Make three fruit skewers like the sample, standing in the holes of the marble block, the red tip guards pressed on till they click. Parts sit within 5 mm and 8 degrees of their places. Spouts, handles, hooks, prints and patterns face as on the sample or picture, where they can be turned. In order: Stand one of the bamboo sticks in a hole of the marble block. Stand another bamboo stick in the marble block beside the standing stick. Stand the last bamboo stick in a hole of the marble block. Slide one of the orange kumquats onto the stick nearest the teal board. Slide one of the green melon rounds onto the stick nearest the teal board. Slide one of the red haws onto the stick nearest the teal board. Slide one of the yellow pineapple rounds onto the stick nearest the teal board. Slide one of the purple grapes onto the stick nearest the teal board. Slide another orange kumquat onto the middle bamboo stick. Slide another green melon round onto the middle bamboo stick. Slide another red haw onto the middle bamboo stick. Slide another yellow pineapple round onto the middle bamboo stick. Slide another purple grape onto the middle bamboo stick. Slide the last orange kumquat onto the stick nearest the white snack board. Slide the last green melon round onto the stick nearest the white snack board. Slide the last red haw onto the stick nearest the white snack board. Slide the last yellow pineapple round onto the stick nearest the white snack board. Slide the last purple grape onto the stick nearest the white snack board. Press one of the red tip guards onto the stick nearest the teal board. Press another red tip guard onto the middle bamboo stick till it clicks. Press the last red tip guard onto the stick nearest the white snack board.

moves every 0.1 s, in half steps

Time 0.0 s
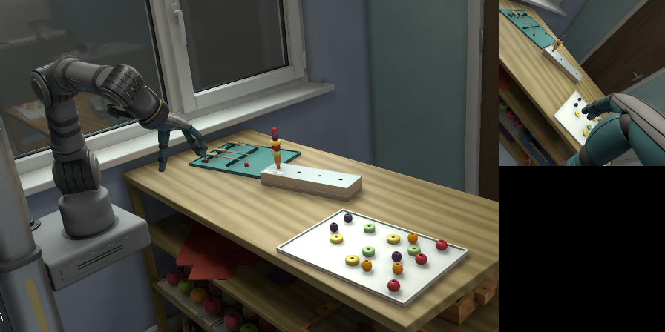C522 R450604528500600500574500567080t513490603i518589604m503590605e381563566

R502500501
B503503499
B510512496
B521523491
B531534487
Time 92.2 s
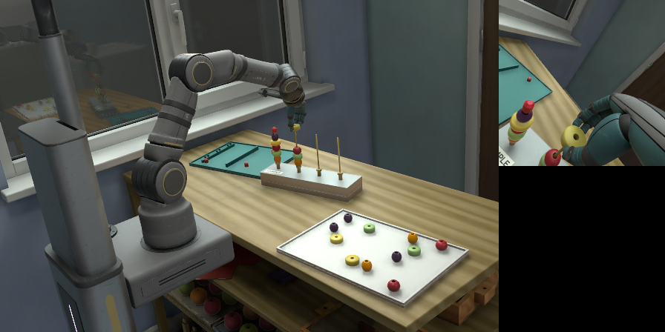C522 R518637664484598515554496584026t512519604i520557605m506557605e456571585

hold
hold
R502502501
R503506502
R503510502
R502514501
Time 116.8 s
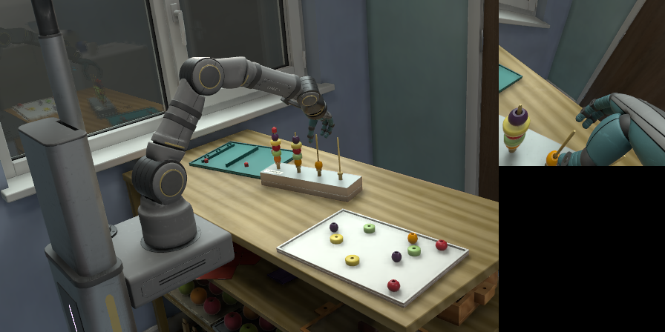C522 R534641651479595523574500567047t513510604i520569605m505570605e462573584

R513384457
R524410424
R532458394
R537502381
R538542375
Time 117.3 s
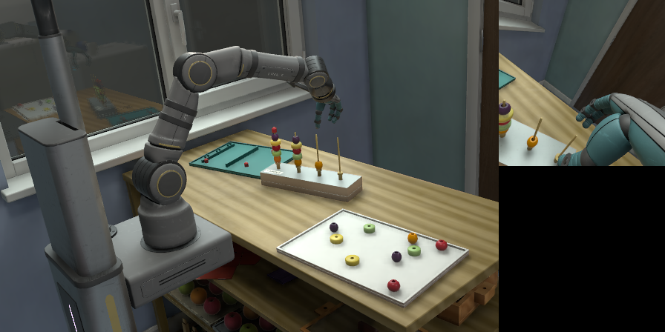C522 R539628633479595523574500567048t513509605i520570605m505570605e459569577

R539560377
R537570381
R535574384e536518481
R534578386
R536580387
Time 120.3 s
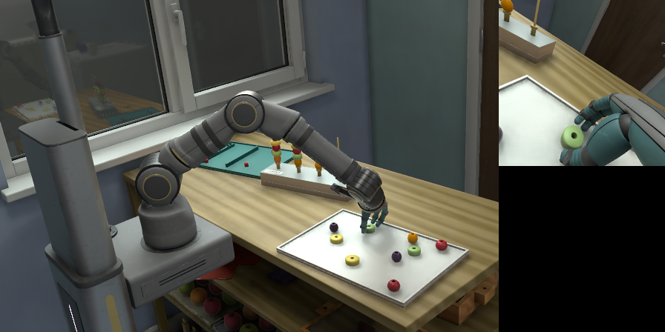C522 R556681575479595523574500567035t513515605i520563605m505563605e487591559

Rt500504500i500495500m500495500
R499502502t500504500i500495500m500495500
Rt500504500i500495500
Rt500505500i500495500m500495500
Rt500499500i500501500m500495500
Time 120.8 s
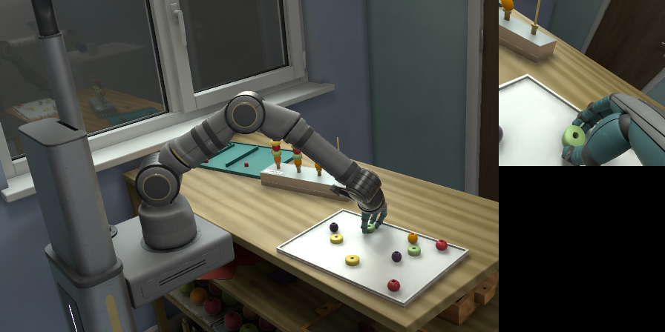C522 R555682576480595523574500567025t513519605i520557606m505558605e487591559

Rt500499500i500501500m500495500
R498502499m500494500
R498500499
R498486499t500505499i499498499m500498499
R496468503t501511498i499495499m500497498
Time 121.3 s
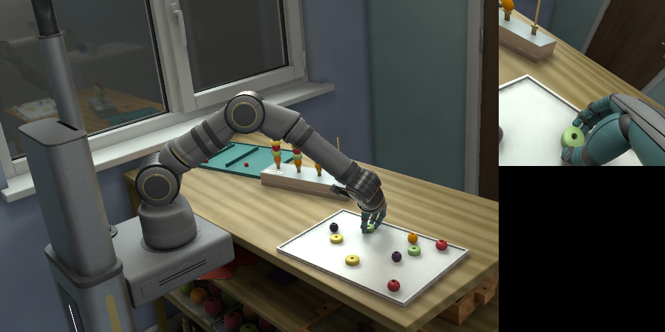C522 R555682576479595523574500567025t513518605i520558605m505555606e486591559

R494448519t501515496i499493498m500495497
R488436542t501511498i500495499m500495498
R482430565
R477424586t500509498
R472422599t500510498i499495499
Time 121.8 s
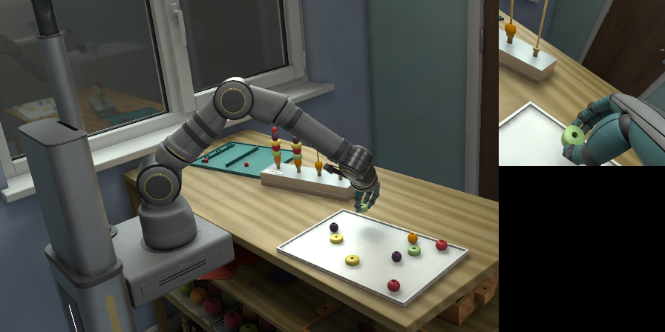C522 R552669585479595523574500567022t513521604i520556605m505555605e480582563

R470420607t500511497i499494499m500494498e448452544
R468422610t501513497
R467422612i499493498m500493497
R468424615
R468424615
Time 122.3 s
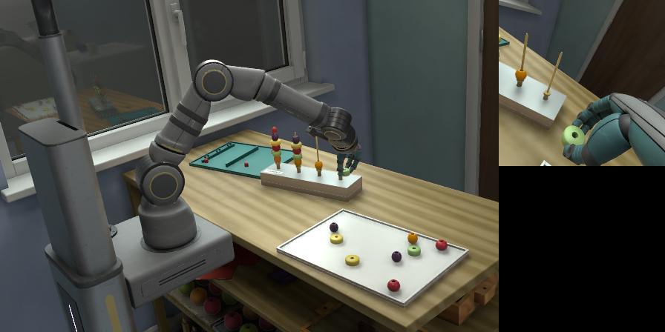C522 R545652608479595523574500567021t513521604i520555605m506555605e468573571

R467426617t501511497i499495499m499495498
R467428617t501513497m499494498
R466434618t501511497m499495498
R466442621t501512497i499494498m500494498
R467460619t501511497m500495498
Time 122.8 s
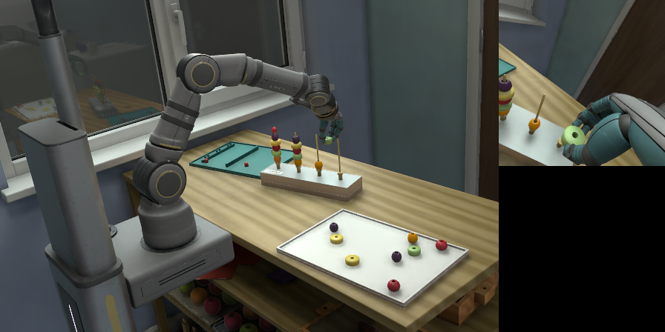C522 R538637633479595522574500567021t513521604i520556605m505555605e460570577

R468480613t501509498i500495499m500496499
R474502591
R482514565
R489514535
hold
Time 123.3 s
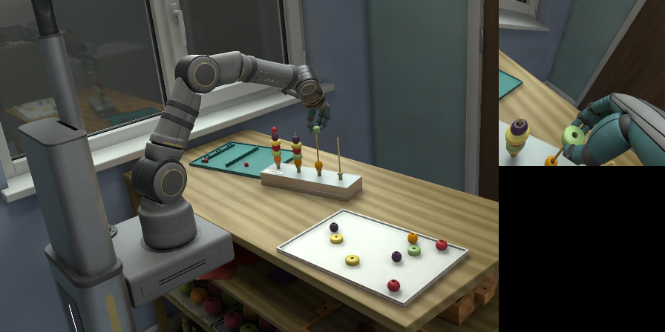C522 R532636652479595522574500567021t513521604i521556605m505555605e460572584

hold
hold
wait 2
R502500497
hold
hold
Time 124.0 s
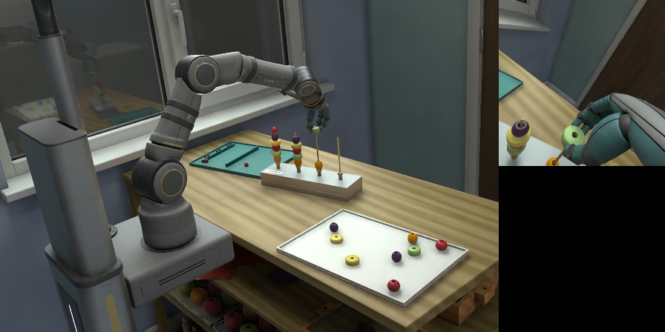C522 R532637652479595523574500567021t513521604i521556605m505555605e460572584

R501498498
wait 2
R505502498503500499500
R507506499504500497500
R508510498
R504514500
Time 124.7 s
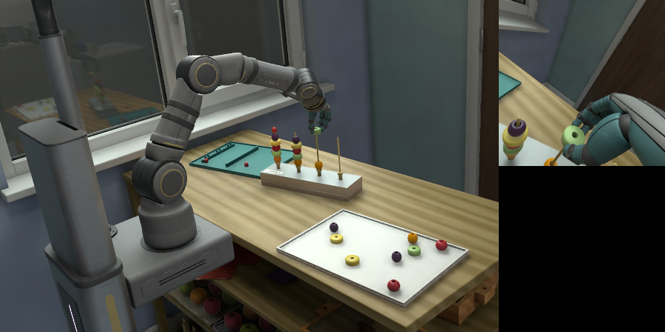C522 R534638652480595524574498567021t513521604i521556605m505555605e460572583

R502518501
R500524500
R501538498
R501556498i498494498m500495498
R500570500t500511497i498493498m500494498
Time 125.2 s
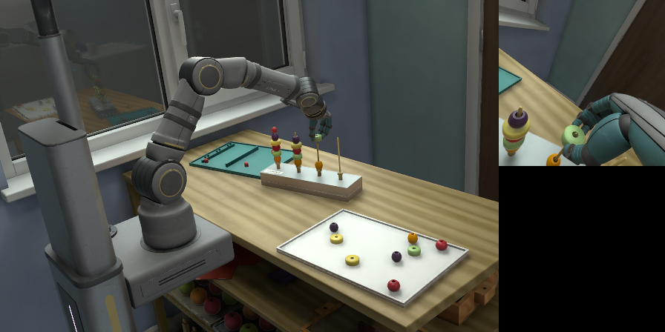C522 R534645652481595524574498567021t513521604i520556605m505555605e462573584

R500576500t500513497
R500574500i499493498e523522513
R500574500
R500562500
R501546498
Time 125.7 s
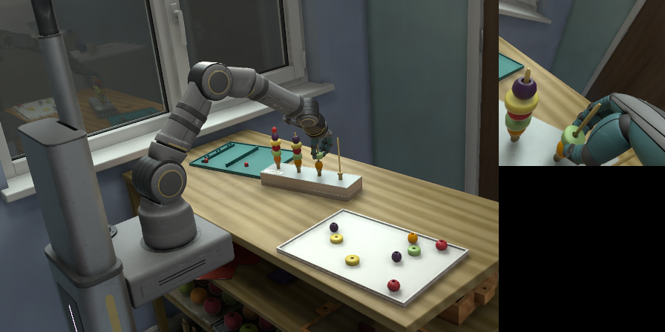C522 R533659652480595524574498567021t513521604i520555605m505554605e466577586

R501526498
hold
R500506500
hold
hold
R500502500t500507498i500497499m500497499
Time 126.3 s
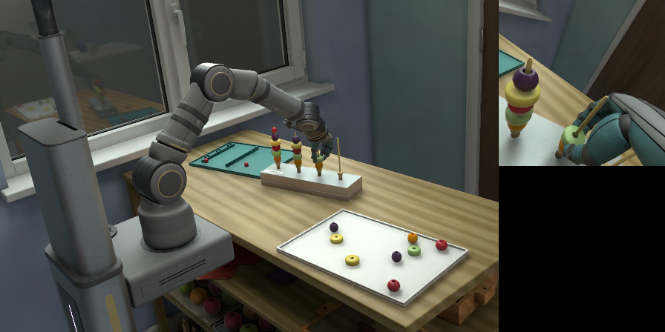C522 R534661652481595524574498567021t513521604i520555605m505554605e468578586

R500498500t500499500i500499500m500499500
R500496500i500501500m500501500
R500492500t500499500i500502500m500502500
R501478498t500499500i500503500m500503500
R504460497t500498500i500503500m500503500
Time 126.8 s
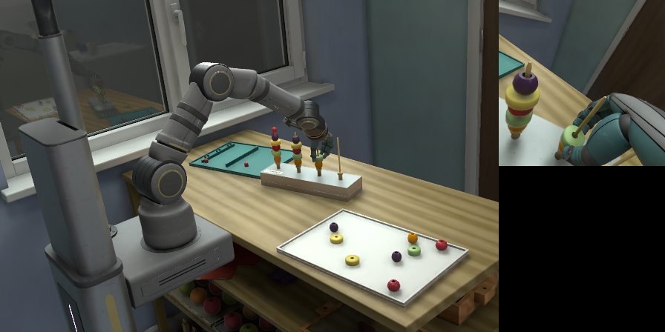C522 R534659652480595524574498567026t513519604i520558605m505557605e467578586

R504440497t500492500i500508500m500510500
R502424497t500492500i500509500m500511500
R502404497500504500500
R503392490500508500500i500504500
R510394462500514500500
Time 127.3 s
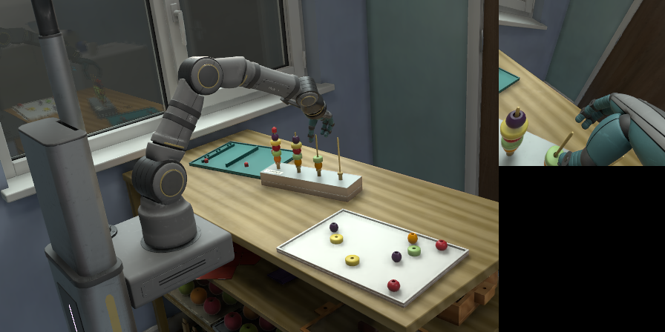C522 R534640651481595525576498565044t513511604i520568605m505568605e461573584

R520408428499516502500
R530438393499516502500
R538466375499514502500
R541494367500514500500
R542508365500514500500
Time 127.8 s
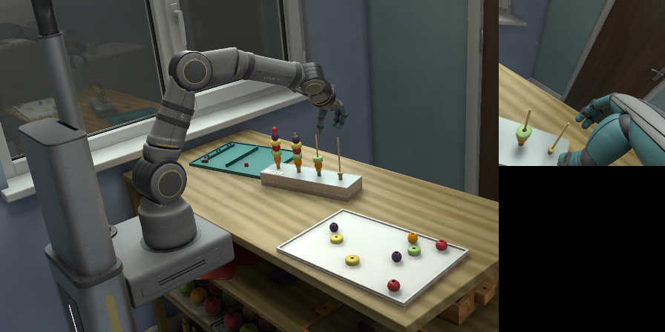C522 R541630628484595527583498556045t513511604i520568605m505568605e457567576

R540520364500516500500
R539526366499516502500
R538530368499516502500
R535534368499516502500
R532538366500516500500
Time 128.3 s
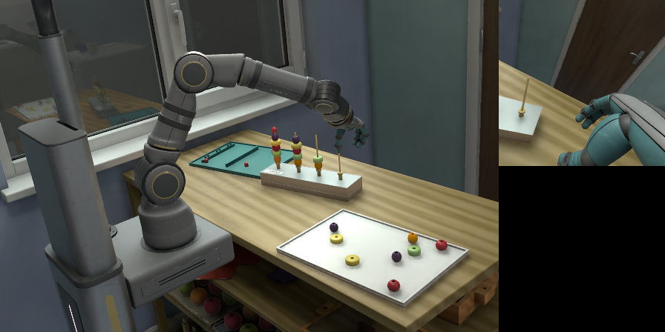C522 R549636599486595529589499546045t513511604i520568605m505568605e459567569

R529540367500516500500e527510481
R524542367500514500500
R522542368497514501500
R518544366497516501500
R514546365497516501500
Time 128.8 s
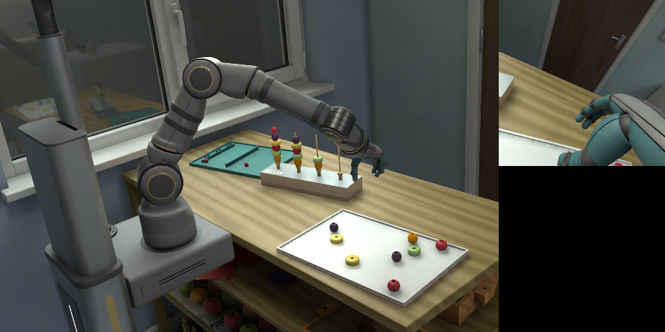C522 R555645571489595529593499536045t513511604i520568605m505568605e466570564

R508546367500516500500
R506546368500516500500
R503546369500516500500
R501548368500516500500
R498548368500516500500
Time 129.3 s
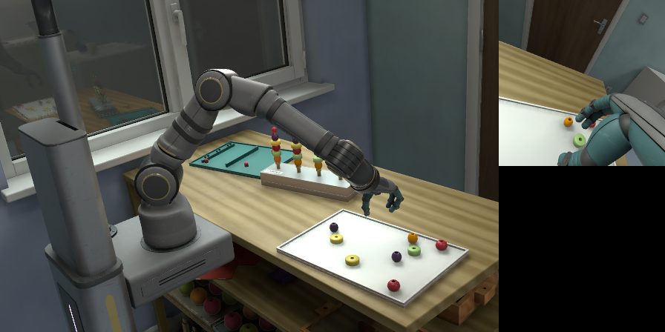C522 R556655542493595531597499525045t513511604i520568605m505568605e474576555

R497548367498516499500
R496548369497516501500
R497550370497516501500
R497552379499514502500
R499554392500514500500
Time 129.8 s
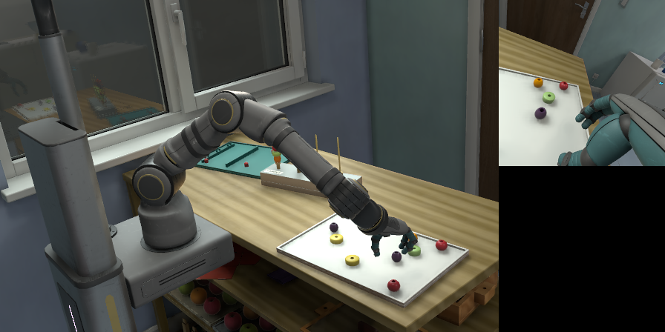C522 R555666514495595531599500514045t513511604i520568605m505568605e480586542

R500554422500510500500
R501550453498508499500
R502534480
hold
hold
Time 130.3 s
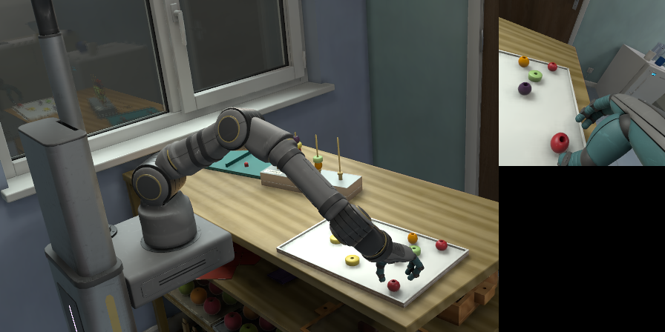C522 R555674506497595531600500509045t513511604i520568605m505568605e483593536

hold
hold
hold
R501498503
R500498504
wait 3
R499516506500502500500t500504500i500497500m500497500
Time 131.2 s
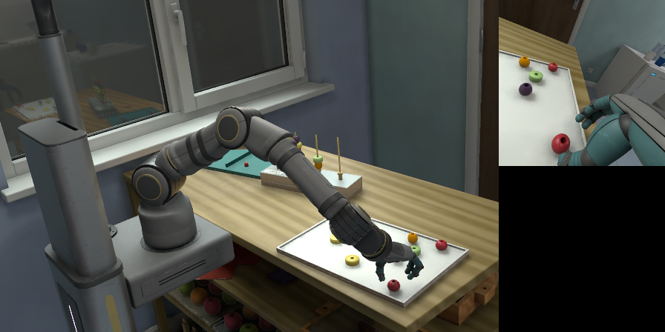C522 R555674506497595531600500509045t513511604i520568605m505568605e483593536

R498532512t500506500i500495500m500495500e509512505
R497540514i500495500m500495500
R498534512t500505500i500495500m500495500
R501522507t500504500i500495500m500495500
R500512504t500504500i500495500m500495500
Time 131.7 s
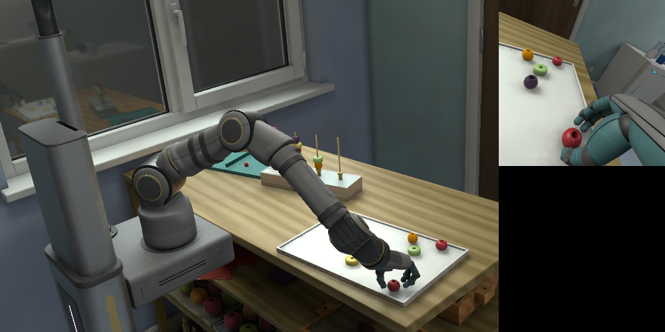C522 R555680508497595531600500508033t513517605i520562605m505562605e484595537

R501504503t500504500i500495500m500495500
Rt500504500i500495500m500495500
Rt500504500i500495500m500495500
Rt499500500i500497500m500494500
Rt500504499i500499500m500498499
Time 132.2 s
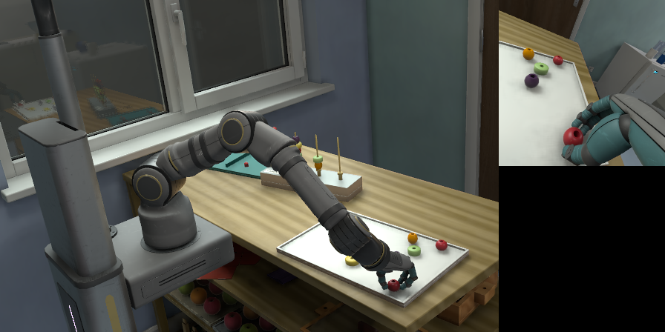C522 R555681509497595531600500508023t513519605i520555605m505555606e485595537

Rt500510498i499497499m500497498
Rt501515496i499495498m500496497
R499498502t501512497i499496499
R499484502t501512497i499494499m500494498
R499466506
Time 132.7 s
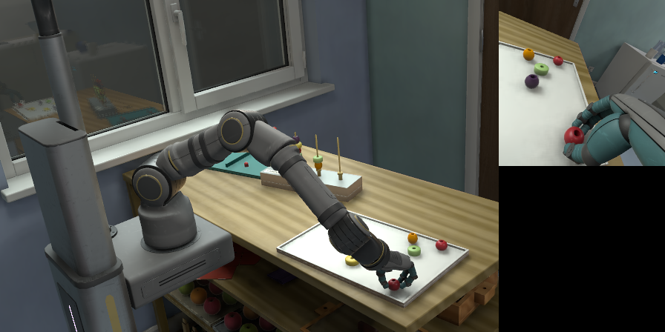C522 R555680509497595531600500508020t513523604i520555605m506555605e484595537

R500452525t501512497
R498446552500498500500i499494498
R500444582500492500500m499494498
R501444604500488500500t501513497
R502446618502484501500i499494498m499493498
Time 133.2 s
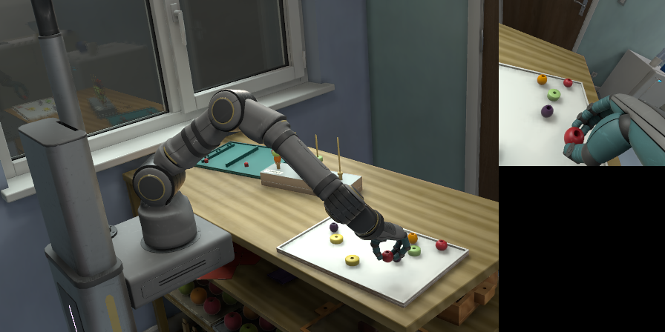C522 R555669523496595530599500513019t513523604i520555605m505555605e480585544

R504448628502482501500
R503450633502482501500
R503450633500482500500
R501450633500482500500
R499448632500482500500
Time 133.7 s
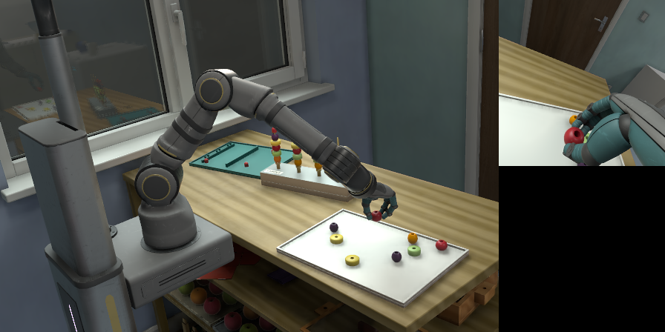C522 R555658551492595530597500525019t513522605i520554605m505554605e473576555

R496448633500482500500
R494450632500482500500
R490450632502482501500
R488452631502482501500
R483452633502482501500
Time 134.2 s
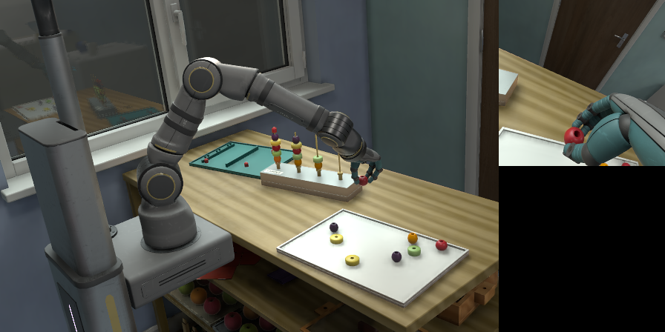C522 R553647579488595529592500538019t513522605i520554605m505554605e466570563

R479454631500482500500
R476454633500482500500
R472456631500482500500e476490535
R469460632500482500500
R465464632500482500500
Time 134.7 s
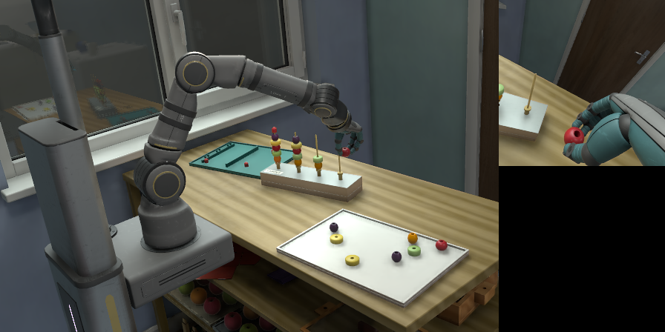C522 R546638607485595526587500550019t513522605i520554605m505554605e460567570

R463468631500482500500
R462472632502482501500
R461480634502482501500
R459488633502482501500
R462496628501482498500
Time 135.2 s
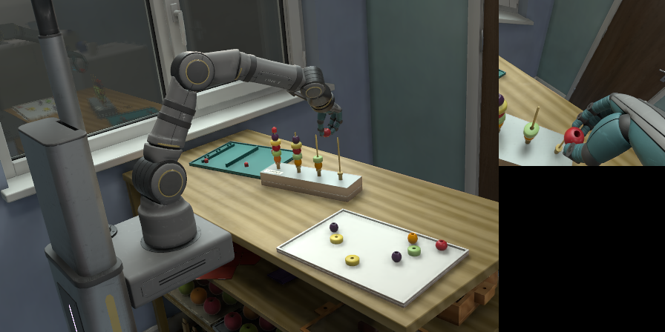C522 R538633636481595524579500561019t513522605i520554605m505554605e458568577

R467502617501484498500
R476510592500488500500
R483514566500490500500t500514496m500494498
R491512536
hold
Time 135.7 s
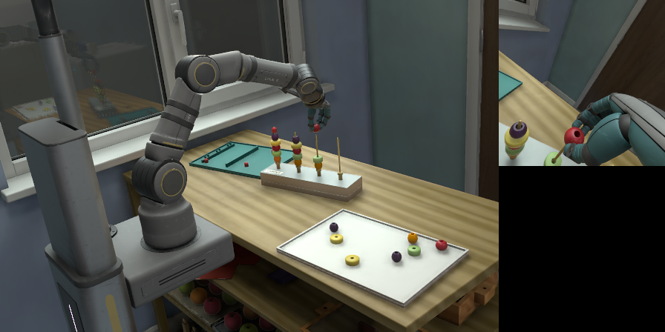C522 R533635652479595522574500567019t512522604i520554605m505554605e459572584

hold
hold
R501500498
hold
hold
R501500498
R502500497
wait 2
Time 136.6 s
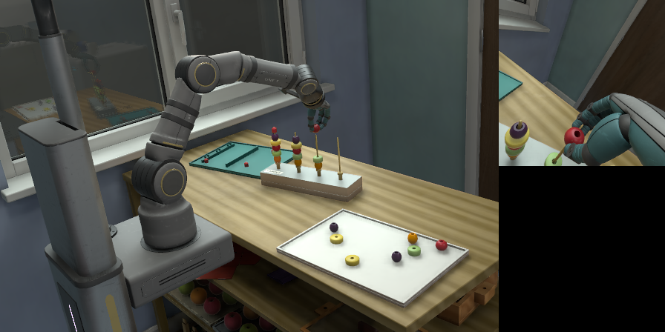C522 R533636652479595523574500567019t512523604i520554605m505554605e460572584

hold
R500504500
R499508502t502514496
R499512502
R499514502
R500518500t501514496
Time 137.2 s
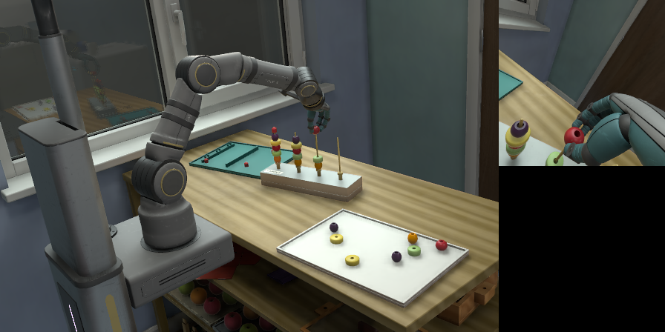C522 R533637653479595523574500568019t513523604i520554605m505554605e460572584

R501526498
R501544498
R501564498
R501582498
R500586500
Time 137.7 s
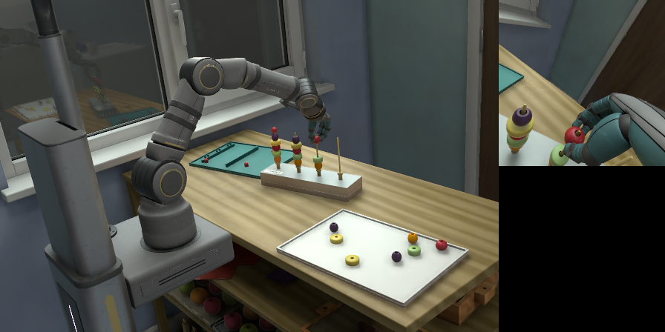C522 R533647652480595523574499567019t513523604i520555605m505554605e462574585

R501572498
R500550500
R501530498
hold
hold
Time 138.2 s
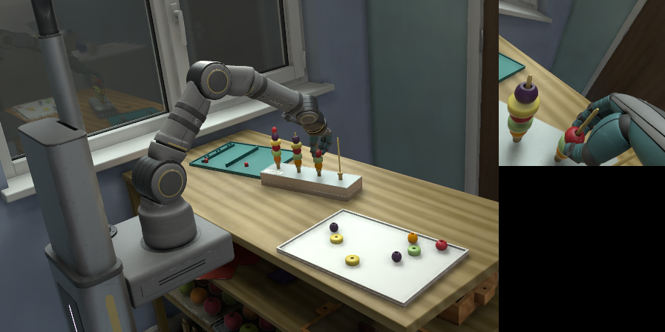C522 R533656652480595523574500567019t513523604i520555605m505554605e466577586

hold
R500502500t500510497i499495499m500495498
R500500500t500503499i500498499m500498499
R499498502t500499500i500501500m500501500
R500494500t500499500i500502500
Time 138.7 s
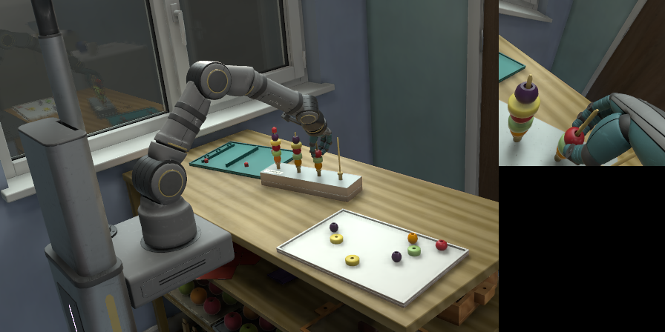C522 R533656652479595523574500567022t513521604i520556605m505555605e466576586

R504480497t500499500i500502500m500502500
R507462492t500498500i500503500m500503500
R510438490t500495500i500505500m500507500
R509420489t500490500i500511500m500512500
R507400488500498500500t500488500i500512500m500513500
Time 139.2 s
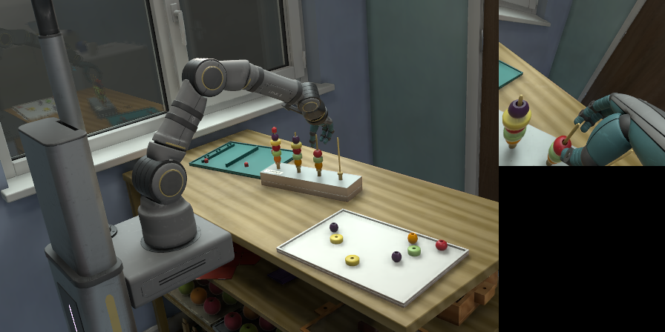C522 R534645651479595523574500568038t513514604i520564605m505565606e463574584

R504388481498498499500i500510500e470476488
R503396449499496497500e468472475
R504420415499496497500
R506458379499496497500
R507490366498496499500
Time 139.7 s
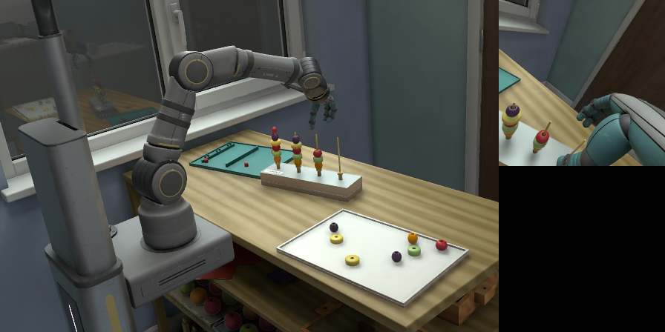C522 R535628636481596522572499569052t513507604i520572605m505572605e457568578

R507520362497496498500
R506536363
R507546366497496496500
R506550368
R506554368499496497500
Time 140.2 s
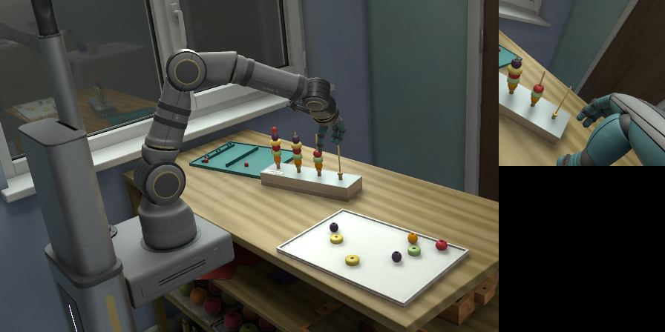C522 R536636607483596520570498571052t513507604i520572605m505572605e455565569

R507558369498496499500
R506560370497496498500
R505562372497496498500
R505562372497496496500
R505562372
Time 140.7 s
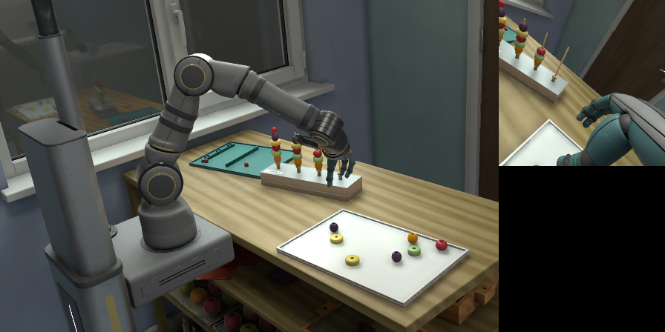C522 R538649579484597519568497573052t513507604i520572605m505572605e462567563

R505562372499496497500
R504562374498496499500
R504564374497496498500
R505566377497496496500
R505568386497496496500
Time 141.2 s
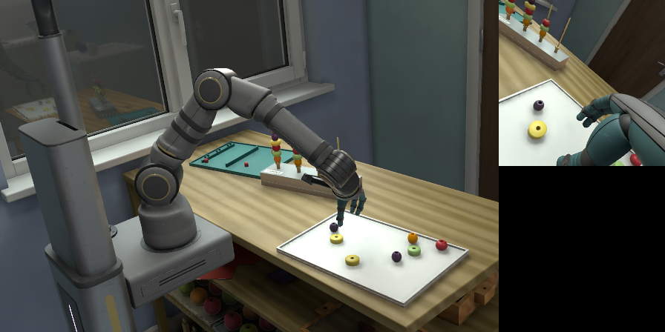C522 R539662554485597517566497575052t513507604i520572605m505572605e473575555

R502570398
R500564427498498499500
R498554455498498499500e530538480
R497534480
hold
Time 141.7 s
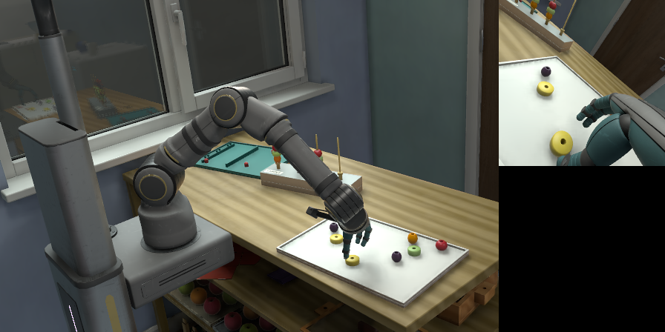C522 R539675539486598516564497577052t513507604i520572605m505572605e481585548

hold
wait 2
R502500501
R502502501t500504500i500497500m501497500
R500516504t500506500i500495500m501495500
R498530508t500506500i500495500m500495500
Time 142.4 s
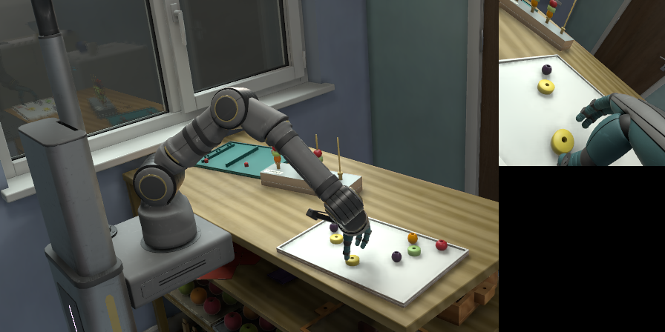C522 R539676539486598516564497576045t513511604i520568605m506568605e481585548

R497538510t500505500i500495500m500495500
R496534507t500504500i500495500m500495500
R497522505t500504500i500495500m500495500
R498514503t500504500i500496500m500495500
Rt500504500i500495500m500495500
